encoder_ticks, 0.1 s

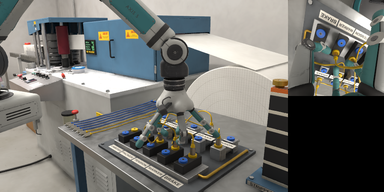R joints 62 34 100 0 45 -105, 317 -486 883, 1 -1 -100, 73 68 0, 52, tips 0 -34 135, 113 -37 129, 20 27 135, -20 28 135, -111 -36 131. Torso joints 654. Base. Camera -289 -756 1189, 82 50 -26, 51 -86 -3
2755,2437,3190,2048,2557,854,52,0,-34,135,113,-37,129,20,27,135,-20,28,135,-111,-36,131,654,0,0,2048

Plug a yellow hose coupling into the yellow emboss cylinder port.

2756,2433,3185,2050,2571,853,52,0,-34,134,113,-37,129,20,27,134,-20,28,135,-113,-37,129,654,0,0,2048
